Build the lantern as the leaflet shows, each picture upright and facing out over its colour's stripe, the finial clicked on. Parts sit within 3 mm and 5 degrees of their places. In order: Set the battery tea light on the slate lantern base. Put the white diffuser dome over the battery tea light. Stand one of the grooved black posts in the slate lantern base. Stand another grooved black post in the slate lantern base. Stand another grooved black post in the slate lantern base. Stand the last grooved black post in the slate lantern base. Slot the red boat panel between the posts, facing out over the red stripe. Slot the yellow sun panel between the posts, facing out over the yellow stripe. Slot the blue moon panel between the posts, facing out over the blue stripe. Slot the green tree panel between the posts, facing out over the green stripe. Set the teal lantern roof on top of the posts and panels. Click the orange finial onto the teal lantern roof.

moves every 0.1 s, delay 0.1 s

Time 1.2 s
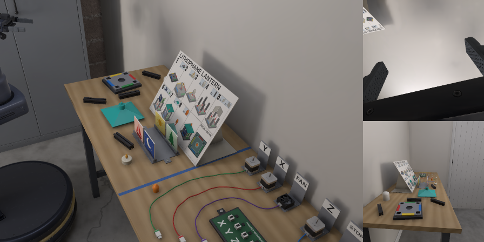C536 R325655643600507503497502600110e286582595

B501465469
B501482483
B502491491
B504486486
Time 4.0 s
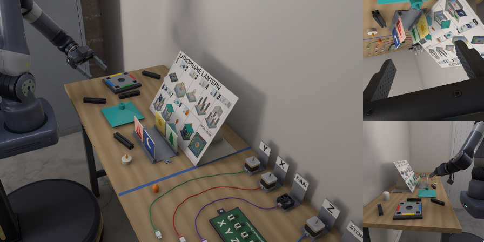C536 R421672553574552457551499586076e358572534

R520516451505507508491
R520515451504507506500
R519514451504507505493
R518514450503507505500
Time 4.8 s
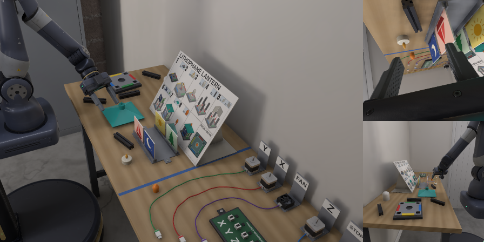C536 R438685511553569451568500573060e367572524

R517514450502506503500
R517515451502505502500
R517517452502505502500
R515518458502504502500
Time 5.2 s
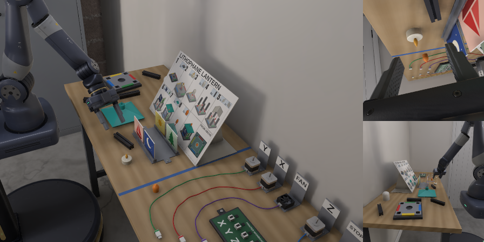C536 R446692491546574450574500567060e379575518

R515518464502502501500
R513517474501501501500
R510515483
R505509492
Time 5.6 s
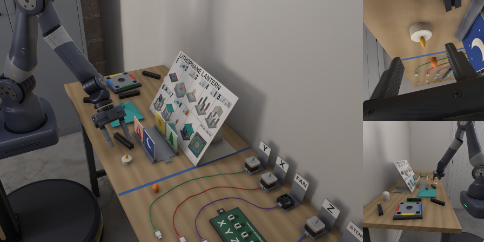C536 R452699479543576451575500566060e390579513

hold
R500499500
hold
R500501499
R502507497
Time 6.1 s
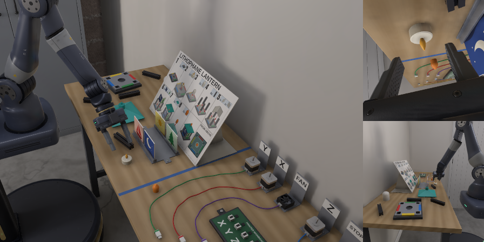C536 R453700479543575451576500566060e391580512

R505513494500501499500
R507516491
R508516489500500500492
R507514490
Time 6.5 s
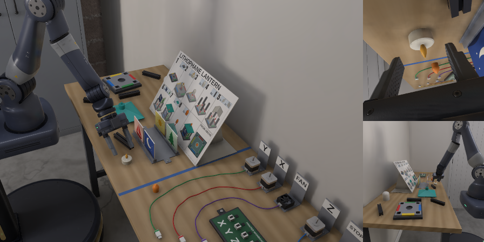C536 R455706476543575450576499565060e399584510

R505511492500500500492
R504506496
R502503498
hold
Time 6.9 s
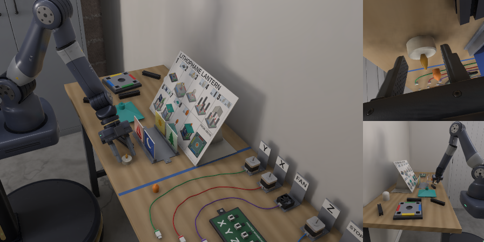C536 R458710473543575450576499565048e403587508

R500500499
R500500500500500500492
hold
R499499500500500500492
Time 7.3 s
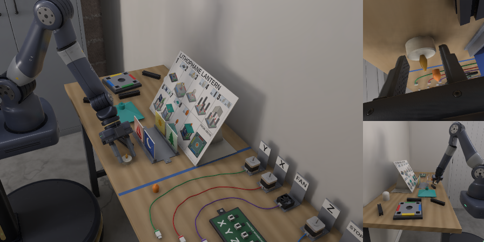C536 R458710473543575450576499565040e403587508

hold
R499500500500500500492
R500500500
R500500500500500500492
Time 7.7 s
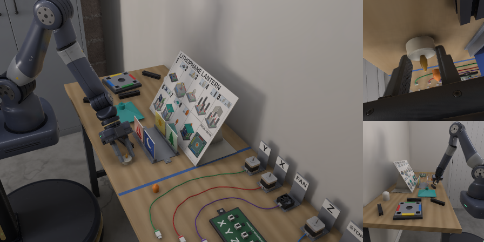C536 R458710473543575450576499565035e403587508

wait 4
R499499500
hold
hold
hold
R500489501
R500478504500499499500
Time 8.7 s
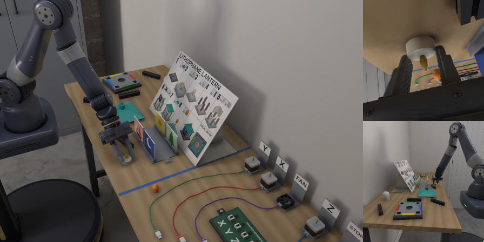C536 R458708473543575450576500565035e401586508

R500469513499496499500
R501464524499493499500
R502463536499490498500
R503465544499487497500
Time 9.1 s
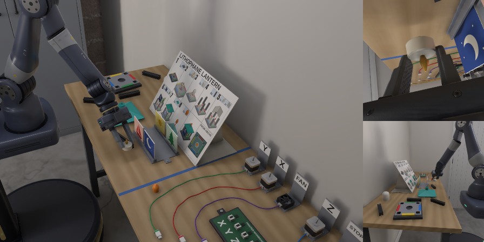C536 R458694483550574454569498572035e387578514

R502470548499486496500
R502475551500485497500
R501483554500484498500
R499492555500484499500
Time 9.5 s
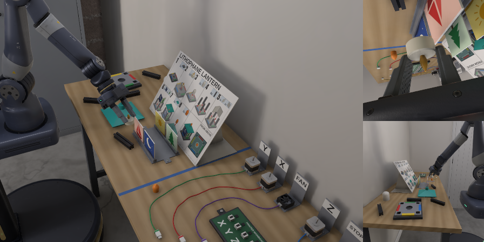C536 R458683505562571466551497586035e373573520

R498500557500483501500
R497504558500483502500
R496506558500483502500
R494508558500483502500
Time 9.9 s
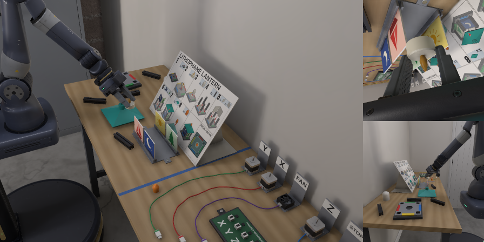C536 R455684530567572482528498596035e370573524

R493508558501483502500
R492507558501484502500
R490507558500484502500
R489507558500484502500
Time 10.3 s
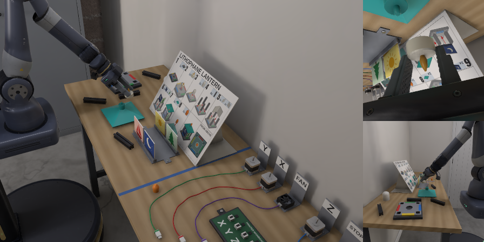C536 R450687555568573498504499600035e371574531

R489506557500484501500
R488506557500484501500
R488506556500484501500
R487506556500484501500
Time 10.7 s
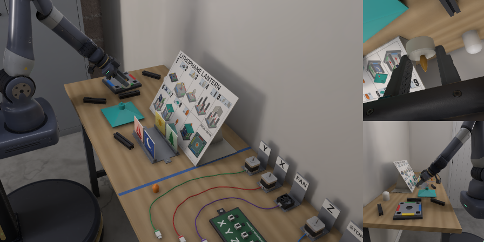C536 R444689580566574513480500598035e372575539

R486506557501485501500
R486507556501485501500
R486509553500486501500
R486511549500487500500
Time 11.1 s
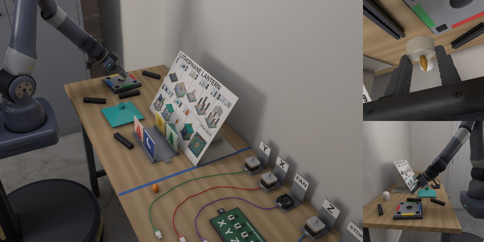C536 R437692604560575527459499591035e373579549

R489515538500489500500
R493518524501493500500
R496516512501496500500
R498511503
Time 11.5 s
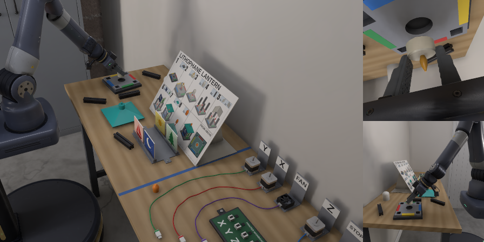C536 R433700616557575534449499586035e376584558

R500505499
hold
hold
hold
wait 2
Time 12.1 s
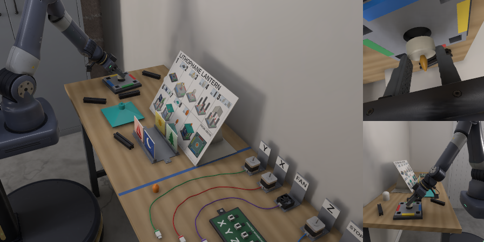C536 R433701616556575534449499586035e377585559

R501499498
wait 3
R500500499
R500503499
R500505499
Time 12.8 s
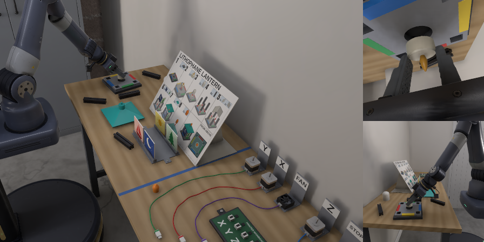C536 R433701615557575534449499586035e377585559

R500505500
R500505500
R500505499
R500505499
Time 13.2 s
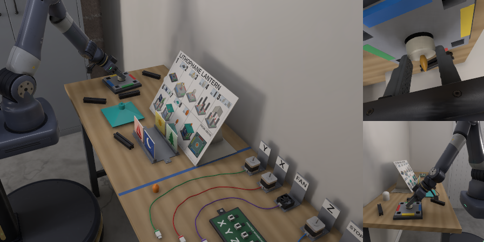C536 R433704616557575534449499586035e378586561

R499505499
R499505499
hold
hold
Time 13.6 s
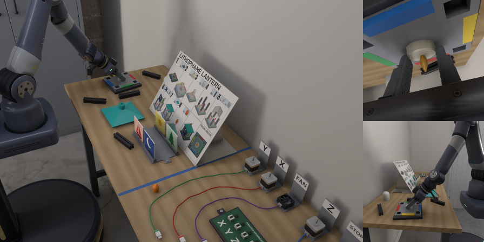C536 R433706615557575534449499586035e379587563

hold
R500500499500500500517
hold
hold
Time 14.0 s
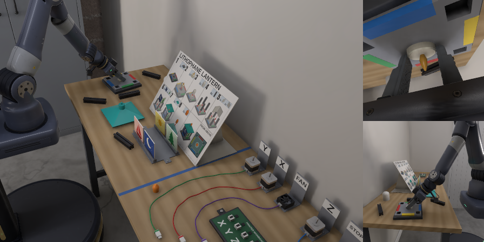C536 R433706615556575534449500586046e379588563

R500499499
hold
hold
R495491495
R491482492501501500504
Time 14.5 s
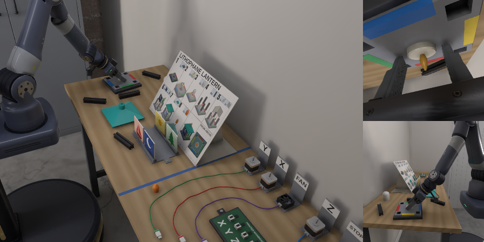C536 R432705615556575534449500586052e378587561

R498476492501503499500
R511476493501505498509
R529480492501508498500
R543485491501511498506
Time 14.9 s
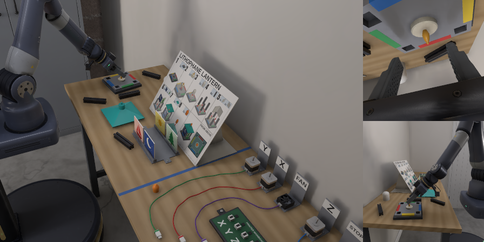C536 R437695612561573531456499590063e376582555

R552490491501512498500
R555493491500511498500
R556496490500511498500
R554500491500510498500
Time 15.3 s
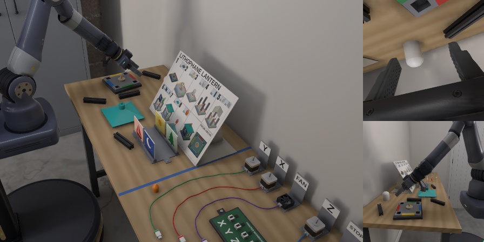C536 R461693610567571521472499596069e385587557

R550505493500508498500
R542509496500506499500
R532511499500504499500
R522512500
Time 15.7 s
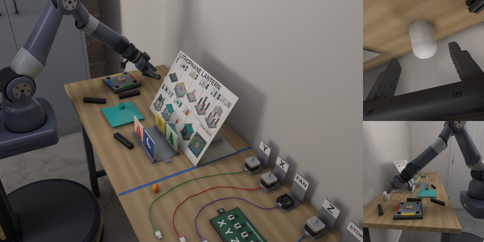C536 R480696609570570514481500598069e396595560

R510507500
R502501500
hold
hold
hold
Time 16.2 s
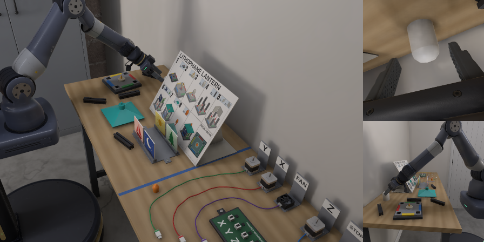C536 R483698609570570514481500598069e398597561

hold
hold
R499499499
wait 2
R505505500
R511511501
R515515502
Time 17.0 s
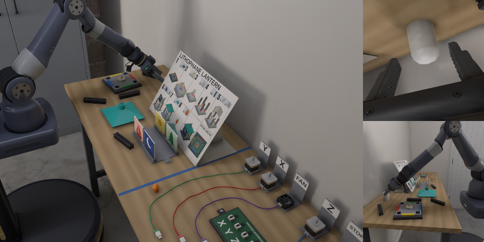C536 R485701610570570514481500598069e400600563

R516514502501500500493
R514513501
R510510500500500500493
R506506500500500500494
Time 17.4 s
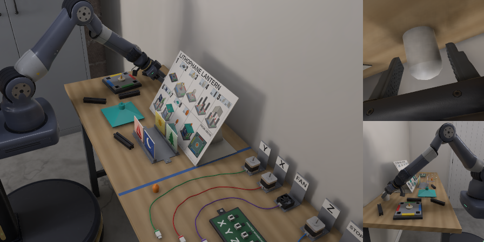C536 R491707611570570514481499598059e405606565

R504502500
R501500499
hold
hold
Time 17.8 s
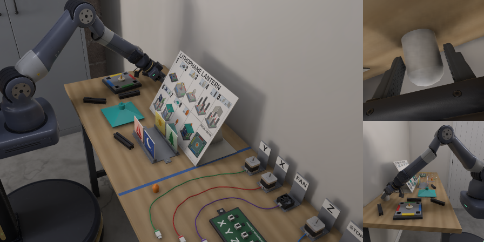C536 R492708611570570514481499598056e406607565

R500499499500500500493
hold
R499499499500500500493
hold
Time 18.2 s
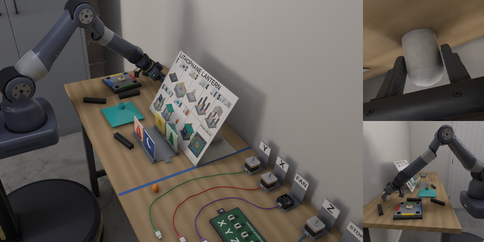C536 R492708611570570514481499598045e406607565

R499499499500500499493
hold
hold
hold
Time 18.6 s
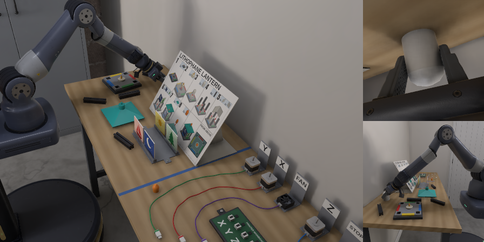C536 R492708611570570514481499598045e406607565

R499488499
R496478500
R487473501500498500500
R476473502500496500500
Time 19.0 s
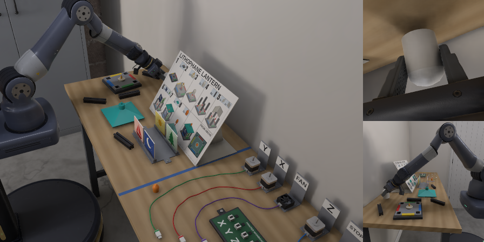C536 R490701612570570515480499598045e402602563

R464475504500494501500
R454480506500493501500
R448484507500492500500
R446487506500491500500
